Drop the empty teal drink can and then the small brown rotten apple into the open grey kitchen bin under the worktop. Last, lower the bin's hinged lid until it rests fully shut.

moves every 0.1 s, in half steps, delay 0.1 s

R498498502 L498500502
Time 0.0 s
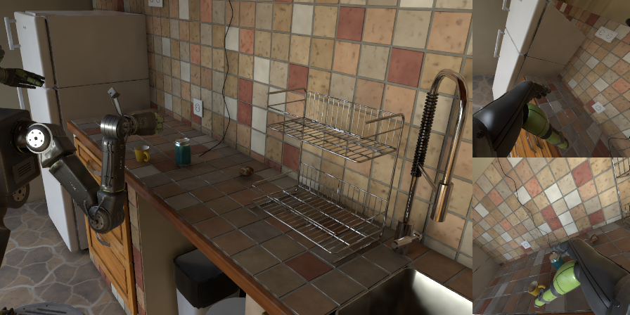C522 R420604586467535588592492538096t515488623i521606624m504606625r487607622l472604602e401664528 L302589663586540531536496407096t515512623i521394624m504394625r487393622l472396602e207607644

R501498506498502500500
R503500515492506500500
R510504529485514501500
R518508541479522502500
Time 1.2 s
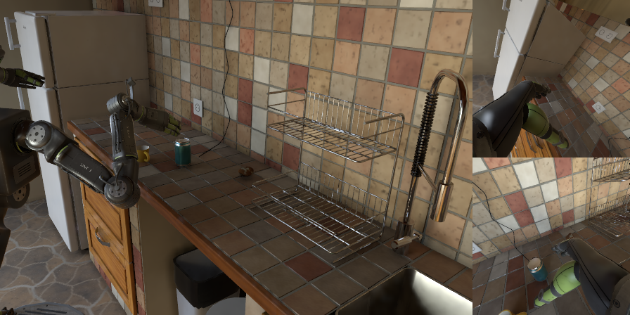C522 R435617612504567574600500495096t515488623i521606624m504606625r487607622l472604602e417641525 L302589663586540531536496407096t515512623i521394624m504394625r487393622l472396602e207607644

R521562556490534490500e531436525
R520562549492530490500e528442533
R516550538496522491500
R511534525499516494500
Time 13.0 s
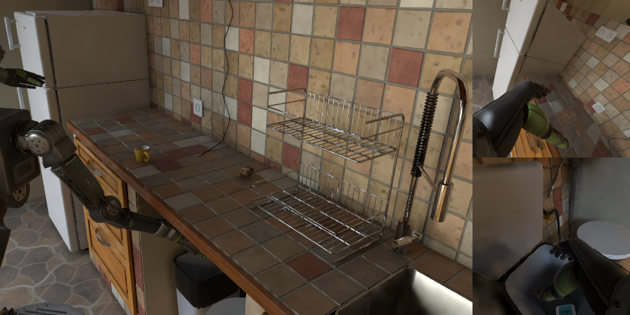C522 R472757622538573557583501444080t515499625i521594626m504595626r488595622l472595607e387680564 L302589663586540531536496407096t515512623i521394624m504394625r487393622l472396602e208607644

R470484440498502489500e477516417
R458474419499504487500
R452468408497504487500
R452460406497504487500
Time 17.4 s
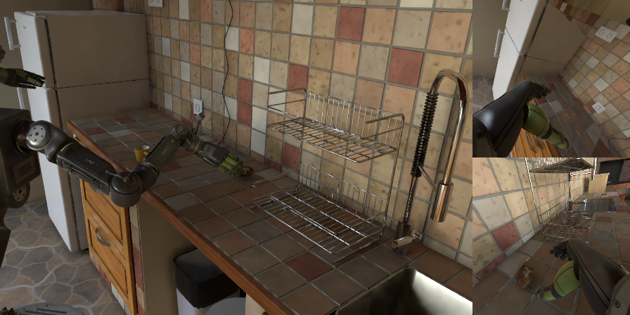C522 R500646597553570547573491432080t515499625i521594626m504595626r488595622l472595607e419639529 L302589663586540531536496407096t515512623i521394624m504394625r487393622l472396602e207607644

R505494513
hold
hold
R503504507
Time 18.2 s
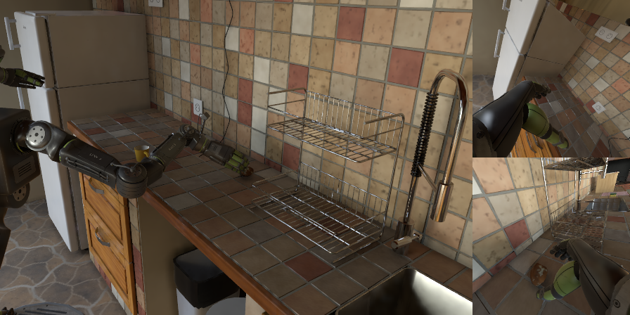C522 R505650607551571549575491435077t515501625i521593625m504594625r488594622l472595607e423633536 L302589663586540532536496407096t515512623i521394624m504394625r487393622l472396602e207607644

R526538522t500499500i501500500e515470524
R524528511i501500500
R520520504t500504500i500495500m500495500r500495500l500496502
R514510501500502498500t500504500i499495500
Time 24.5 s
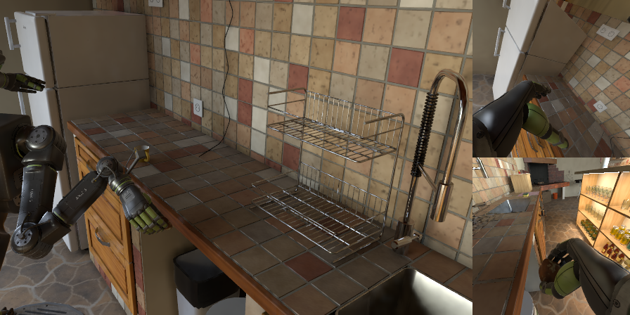C522 R448659510564576511524494403046t514513624i521575625m504574626r488568622l473571609e358670496 L302596662586540531536496407096t515512623i521394624m504394625r487393622l472396602e207616644

R500548502e495548503 L498550502e498548500
R499540504e498542500 L499544504e500542500
R499536504e500540500 L499540504e500540500
R498534502e500538500 L499538504e500538500
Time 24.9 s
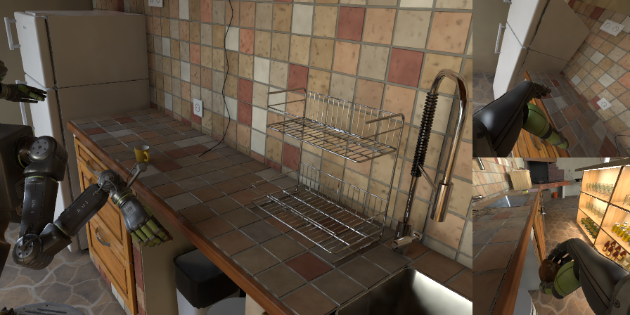C522 R448669510564576511524494403046t514513624i521575625m504574626r488568622l473571609e357678497 L302605662586540532536497407096t515512623i521394624m504394625r487393622l472396602e207623644

R498534502e500538498 L500536502e500538500
R500538502e500540498 L498540502e500540500
R500536502e502540498 L498540502e500540500
R500538502e500542500 L499542504e500542500
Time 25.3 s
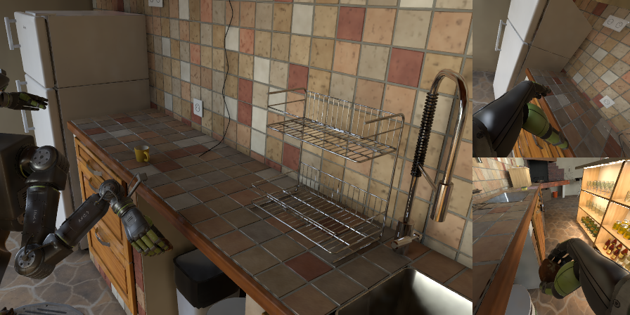C522 R448678510564576511524494403046t514513624i521575625m504574626r488568622l473571609e357689497 L302615662586540532536496407096t515512623i521394624m504394625r487393622l472396602e207634644

R499536504e500542500 L499540504e500540500
R500536502e500540500 L499538504e500538500
R500534502e500538498 L500536502e500536500
R498538502e498540500 L500540502e500540500
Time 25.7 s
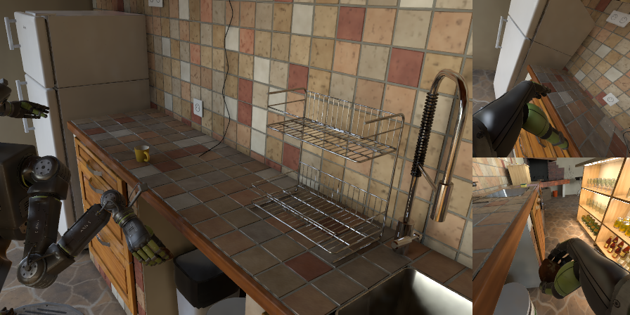C522 R448686510564576511524494403046t514513624i521575625m504574626r488568622l473571609e357695497 L302622663586540532536496407096t515512623i521394624m504394625r487393622l472396602e207640644

R498538502e500540500 L498540502e500540500
R500538502e500540500 L497540503e500540500
R500538502e500540500 L499540504e500540500
R500538502e500540500 L500540502e500540500
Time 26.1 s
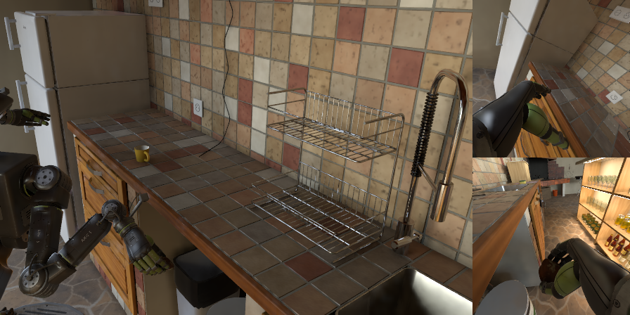C522 R448694510564576511524494403046t514513624i521575625m504574626r488568622l473571609e357704497 L302631662586540532536497407096t515512623i521394624m504394625r487393622l472396602e207649644

R500536502e500540500 L500538502e500540500
R500536502e500540500 L498538502e500540500
R498536502e500540500 L499540504e500540500
R498538502e498540500 L500542502e500540500
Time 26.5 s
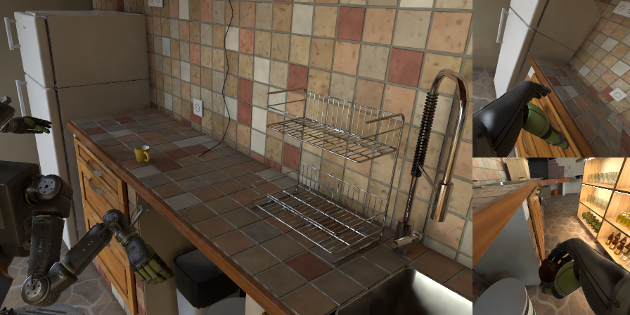C522 R448703510564576511524494403046t514513624i521575625m504574626r488568622l473571609e357712497 L302639662586540532536496407096t515512623i521394624m504394625r487393622l472396602e207658644

R500536502e500538498 L500538502e500538500
R500532502e503538497 L498536502e500536500
R500526502t502512499m501494498e507536495 L497528503e502532500
R500516502e507526497 L497518503e502522500
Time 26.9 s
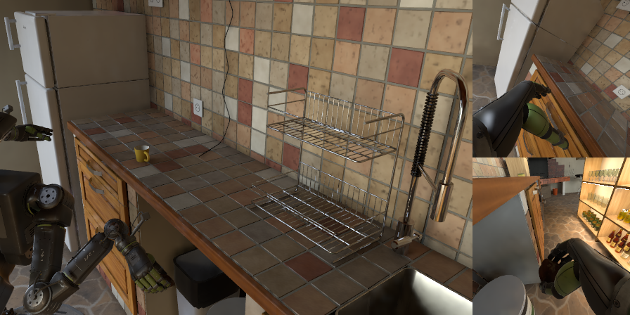C522 R448712510564576511524494403046t514513624i521575625m504574626r488568622l473571609e358722496 L302649662586540532536496407096t515512623i521394624m504394625r487393622l472396602e207668644

R498506502e502512498 L500508502
Re498502500
hold
hold
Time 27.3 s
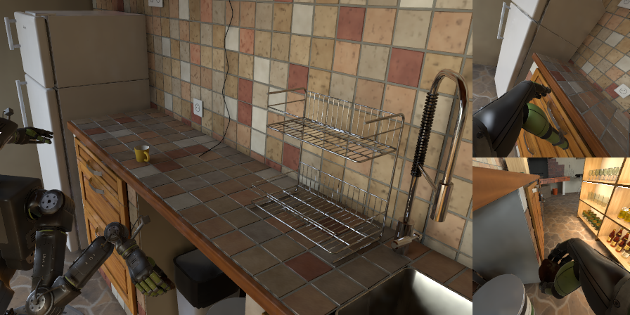C522 R448713510564576511524494403046t515513624i521575625m504574626r488568622l473571609e359724496 L302650663586540532536496407096t515512623i521394624m504394625r487393622l472396602e208669644

hold
R503508513500498498500
R506520528500496498500
R510536549501492496500
R514546566503490495500e495526525
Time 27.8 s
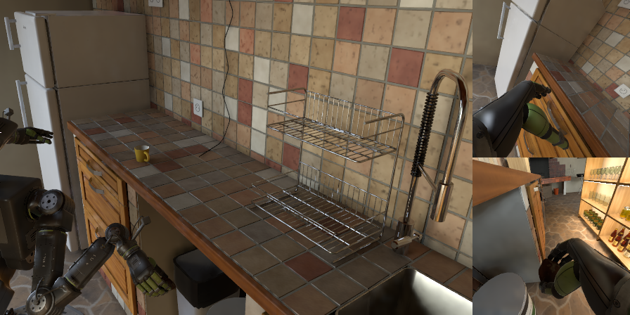C522 R449717513564576512526494404046t515513624i521575625m504574626r488568622l473571609e358727499 L302650662586540532536496407096t515512623i521394624m504394625r487393622l472396602e208669644

R516554579503488495500e496528528
R515554585501486494500e498528530
R516552587501484494500t500512499e502528531
R518548588501482496500e508526530
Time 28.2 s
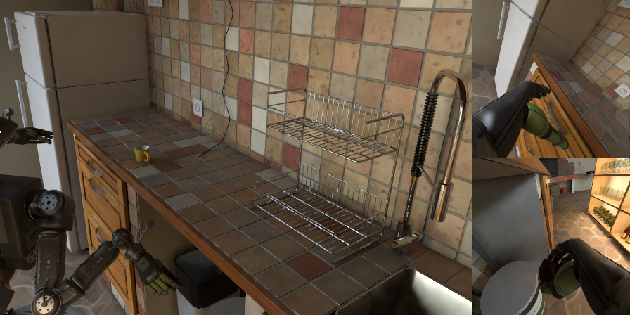C522 R453728530566573520535494406046t515513624i521575625m504574626r488568622l473571609e358733505 L302650663586540532536496407096t515512623i521394624m504394625r487393622l472396602e207669644

R520544590502482498500e518522532
R519538592502482498500e524520532
R521534594500480498500e528518532
R521534594500480498500e530516533
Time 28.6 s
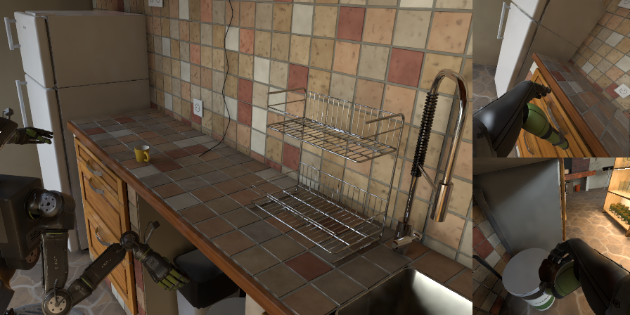C522 R457737547564571528545494411046t515513624i521575625m504574626r488568622l473571609e362736511 L302650663586540532536496407096t515512623i521394624m504394625r487393622l472396602e207669644

R519534592500480500500e532514533
R519534594500480500500e531512535
R521532594498480498500e533512538
R519532594498480498500e533510538
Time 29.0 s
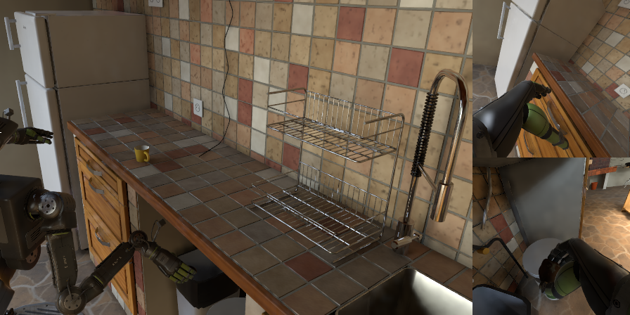C522 R462746570560571538559494419046t515513624i521575625m504574626r488568622l473571609e370740521 L302650663586540532536497407096t515512623i521394624m504394625r487393622l472396602e208669644

R519532594498478498500e533508538
R519532594498478498500e531506537
R517532594498478498500e532504540
R517532594498478498500e532504542
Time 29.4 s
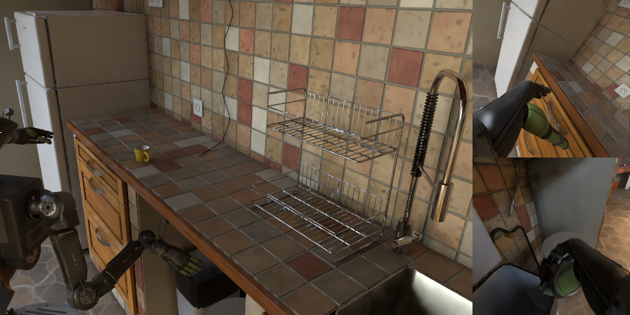C522 R466753588555570545569492428046t515513624i521575625m504574626r488568622l473571609e376741527 L302650663586540532536496407096t515512623i521394624m504394625r487393622l472396602e208669644

R517532594497476495500e532502544
R515532593497476495500e530500543
R513528583497478495500e528498541
R510524570497482495500e523498536
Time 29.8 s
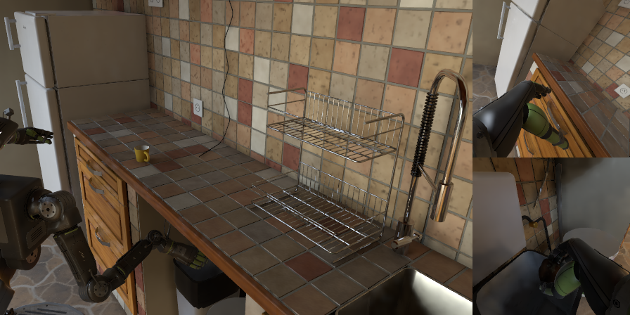C522 R470761611548570553581488443046t515513624i521575625m504574626r488568622l473571609e384742539 L302650663586540532536496407096t515512623i521394624m504394625r487393622l472396602e208669644

R508516551497486497500
R504508531498492498500t500510500i500495500m500496499
R501502513t500503500i500498500m500499500
R499498504500498500500t500499500i500501500m500501500r500501500l500501500
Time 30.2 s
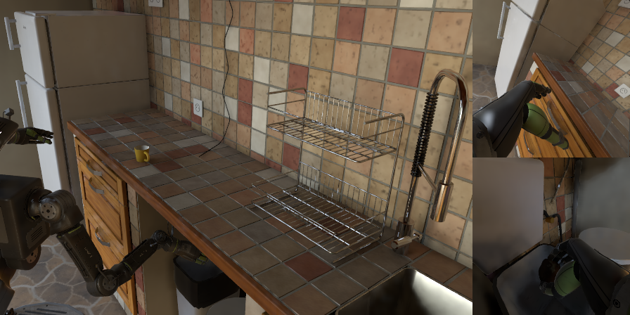C522 R471765621545570556585485450047t515513625i521575626m504574626r488568622l473571609e386742543 L302650663586540532536496407096t515512623i521394624m504394625r487393622l472396602e208669644

R498496500t500497500i500503500m500503500r500504500l500504500
Rt500495500i500506500m500505500r500506500l500506500
Rt501491500i500511500m500512500r500515500l500517500
Rt501495500
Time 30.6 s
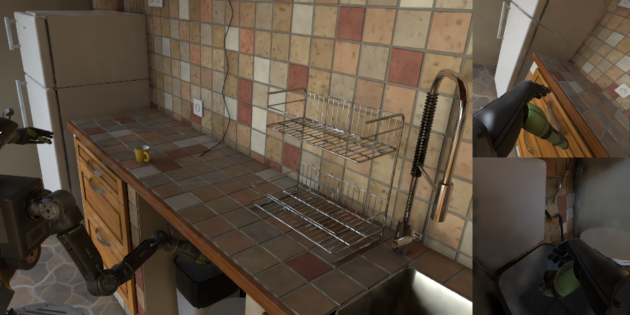C522 R471764621544570556586485451056t514508625i521580626m504579626r488573622l473576609e387741543 L302650663586540532536496407096t515512623i521394624m504394625r487393622l472396602e208669644

Rt500499500r500512500
hold
hold
Rt500501500m500500499
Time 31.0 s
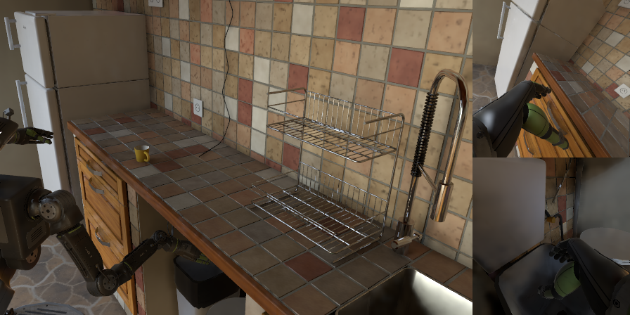C522 R471764621544570556586485451067t515505625i521587626m504588626r488587622l473589609e387741543 L302650663586540532536496407096t515512623i521394624m504394625r487393622l472396602e208669644

hold
hold
hold
R499490496497498495500t500496500i500505500m500504500r500505500l500504498
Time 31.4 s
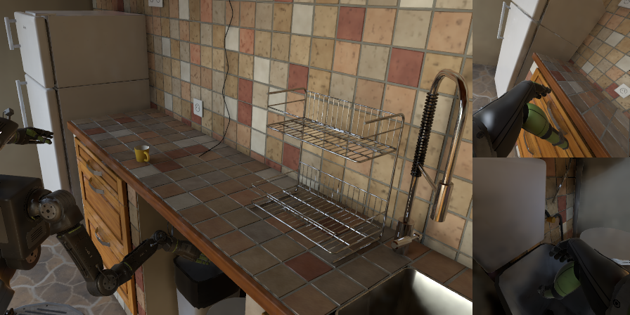C522 R471764621544570556586485451066t515506625i521587626m504588625r488588622l473589609e387741543 L302650663586540532536496407096t515512623i521394624m504394625r487393622l472396602e208669644

R499480494496494489500
R500464492492488482500
R500450492489484477500
R500442490485482472500t500499500e517476457
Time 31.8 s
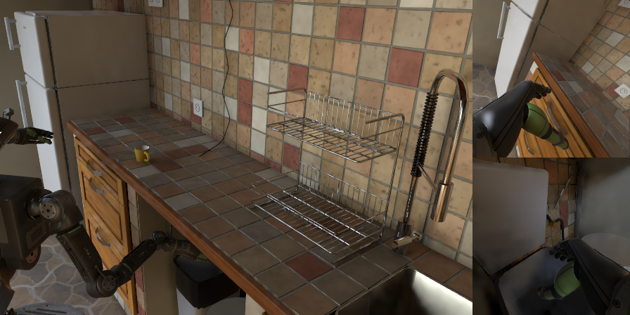C522 R472759619547568556587475457074t515503625i521592626m504591625r488593622l473590609e388740537 L302650663586540531536496407096t515512623i521394624m504394625r487393622l472396602e208669644

R500440490485480472500
R500440490483478472500
R500438490483478472500
R500436490483480474500e526464456
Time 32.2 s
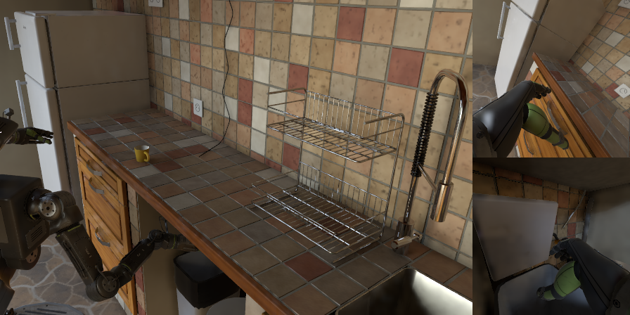C522 R472748617552565555585456472075t515502625i521592626m504592625r488593622l473590609e391735530 L302650663586540531536496407096t515512623i521394624m504394625r487393622l472396602e207669644

R502436492483480474500e529458459
R503436495481480473500e529454461
R505434497481480473500e529452467
R506434501479482475500e532450472
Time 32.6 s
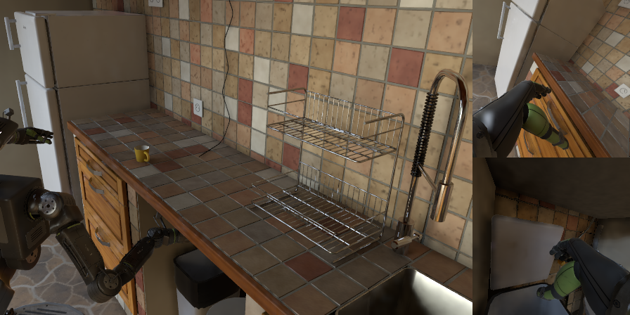C522 R473734615556562555577437491075t515502625i521592626m504592625r488593622l473590609e396726521 L302650663586540532536496407096t515512623i521394624m504394625r487393622l472396602e208669644

R509434506479484475500e537446479
R517434516477484475500
R524438523477484475500
R531450529478486479500
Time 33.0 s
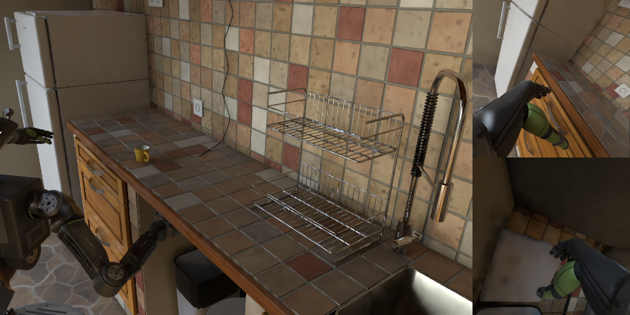C522 R476720617561560553564424512075t515502625i521592626m504592625r488593622l473590609e405715517 L302650663586540531536496407096t515512623i521394624m504394625r487393622l472396602e207669644

R534464532479490483500t500494500i500506500m500507500r500506500l499509496
R529474527484494488500t500492500i500509500m500509500r500508500
R519484518490496492500l499509496
R508492510m500503500
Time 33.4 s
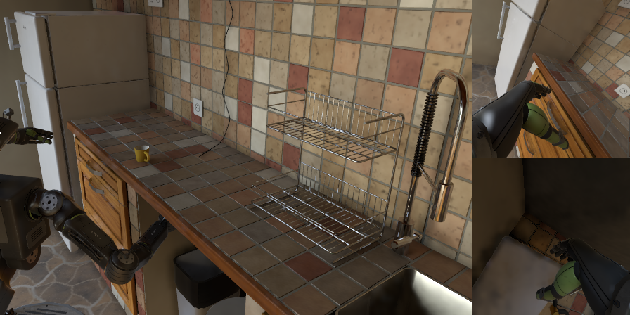C522 R483712623564559549552420530089t515495625i521599626m504599625r488599622l473595607e414704521 L302650663586540532536496407096t515512623i521394624m504394625r487393622l472396602e207669644

hold
R498496500500500500500
hold
hold
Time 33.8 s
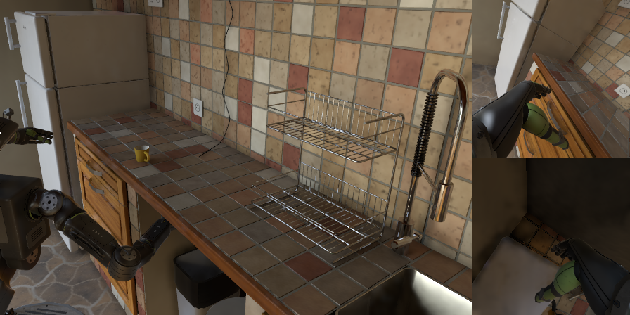C522 R484711624564559548551420531092t515494624i521601626m504600625r488600622l473598606e414703521 L302650663586540532536496407096t515512623i521394624m504394625r487393622l472396602e207669644

hold
hold
hold
hold
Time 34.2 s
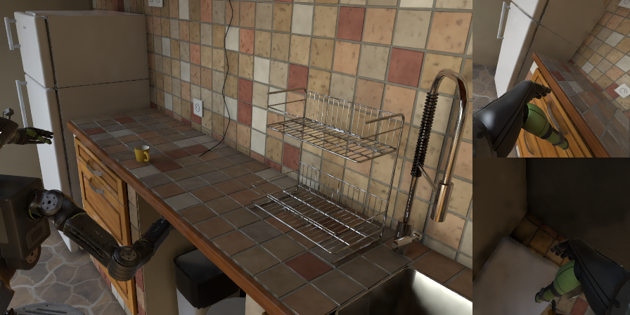C522 R484711624564559548551420531092t515494624i521601626m504600625r488600622l473598606e414703521 L302650663586540532536496407096t515512623i521394624m504394625r487393622l472396602e207669644

hold
hold
hold
hold
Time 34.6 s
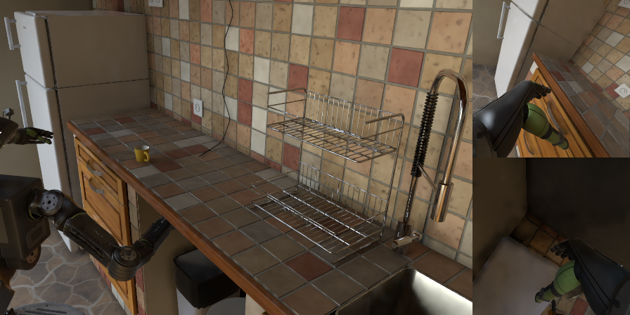C522 R484711624564559548551420531092t515494624i521601626m504600625r488600622l473598606e414703521 L302650663586540532536496407096t515512623i521394624m504394625r487393622l472396602e207669644

hold
hold
hold
hold
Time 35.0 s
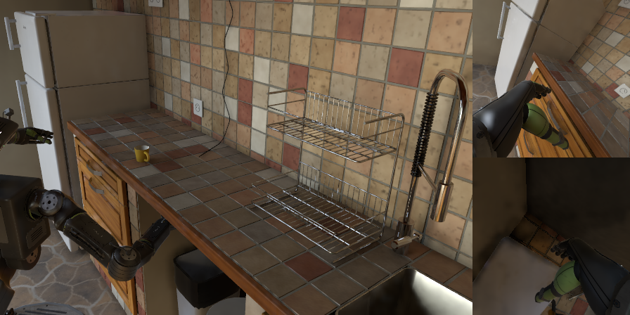C522 R484711624564559548551420531092t515494624i521601626m504600625r488600622l473598606e414703521 L302650663586540532536496407096t515512623i521394624m504394625r487393622l472396602e207669644

hold
hold
hold
hold
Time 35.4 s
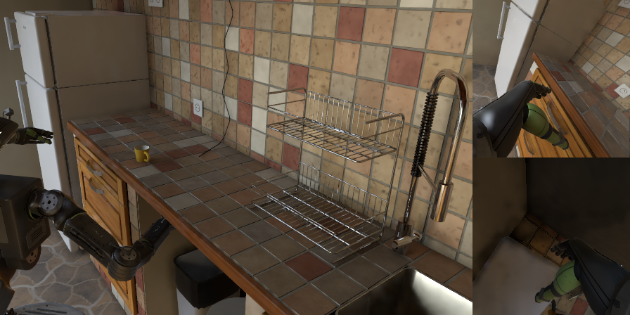C522 R484711624564559548551420531092t515494624i521601626m504600625r488600622l473598606e414703521 L302650663586540532536496407096t515512623i521394624m504394625r487393622l472396602e207669644

hold
hold
hold
hold
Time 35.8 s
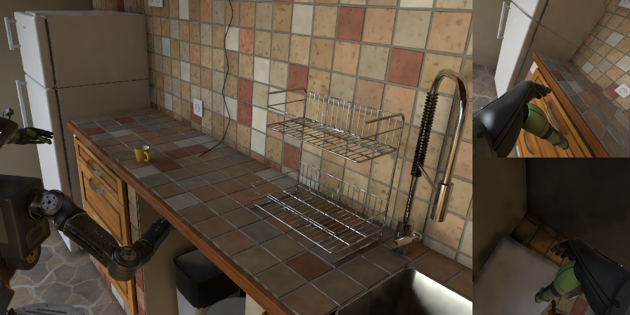C522 R484711624564559548551420531092t515494624i521601626m504600625r488600622l473598606e414703521 L302650663586540532536496407096t515512623i521394624m504394625r487393622l472396602e207669644

hold
hold
hold
hold
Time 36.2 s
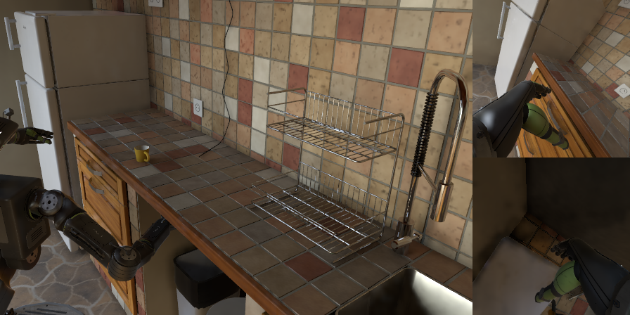C522 R484711624564559548551420531092t515494624i521601626m504600625r488600622l473598606e414703521 L302650663586540532536496407096t515512623i521394624m504394625r487393622l472396602e207669644

hold
hold
hold
hold
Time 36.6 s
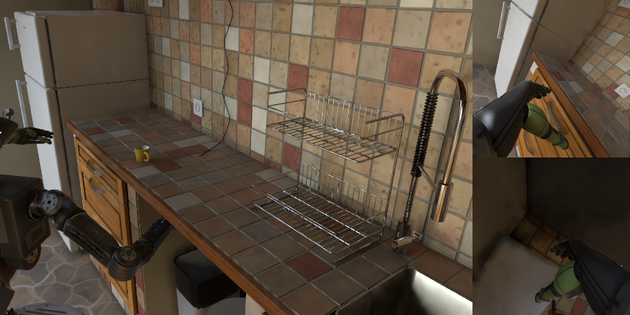C522 R484711624564559548551420531092t515494624i521601626m504600625r488600622l473598606e414703521 L302650663586540532536496407096t515512623i521394624m504394625r487393622l472396602e207669644

hold
hold
hold
hold
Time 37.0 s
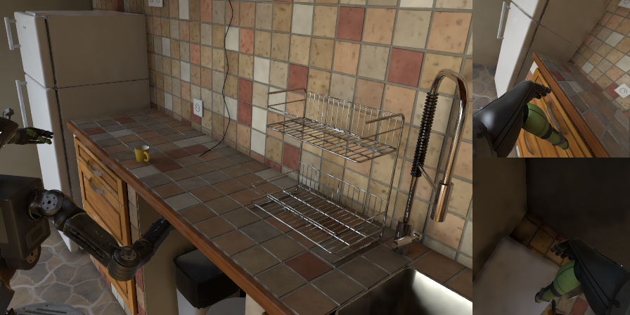C522 R484711624564559548551420531092t515494624i521601626m504600625r488600622l473598606e414703521 L302650663586540532536496407096t515512623i521394624m504394625r487393622l472396602e207669644

hold
hold
hold
hold
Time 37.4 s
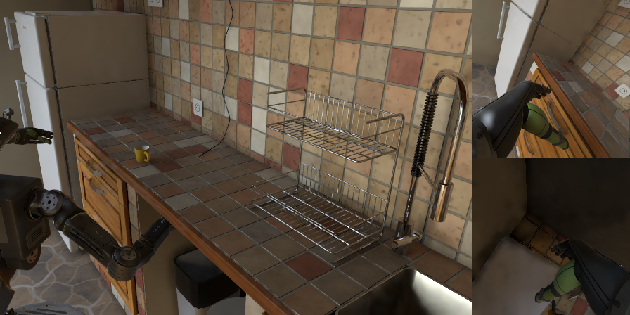C522 R484711624564559548551420531092t515494624i521601626m504600625r488600622l473598606e414703521 L302650663586540532536496407096t515512623i521394624m504394625r487393622l472396602e207669644

hold
hold
R507504508e509492508
R515510515498500500500e513492517
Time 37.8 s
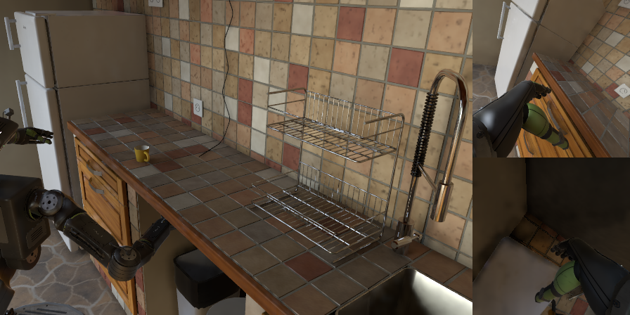C522 R484711624564559548551420531092t515494624i521601626m504600625r488600622l473598606e414703521 L302650663586540532536496407096t515512623i521394624m504394625r487393622l472396602e207669644

R531518527496500499500e520492533
R538524535495500497500t500505500i500495500m500495500r500496500l499498501
R524530523491502494500
R499530506491504492500t500509500i500491500m500490500r500491500l500495502
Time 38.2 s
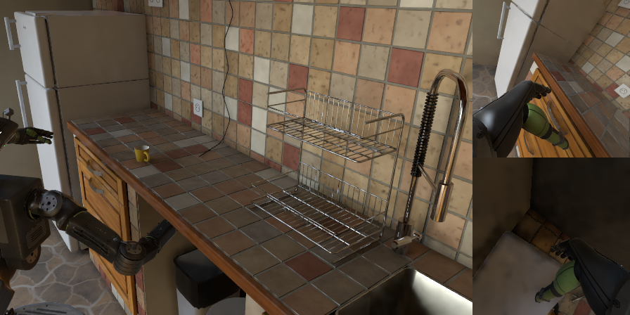C522 R490715629565560547550420533089t515495625i521599626m504599625r488600622l473597606e418702527 L302650663586540532536496407096t515512623i521394624m504394625r487393622l472396602e207669644

R469522483495504493500t500504500i500496500m500495501r500496500l500496502
R446516466499502496500t500508500i500502500m500495500r500492500l500495502
R438516456501502496500t500503500m500495500r500496500l500499500e462524449
R440518457t500503500r500496500e459524450
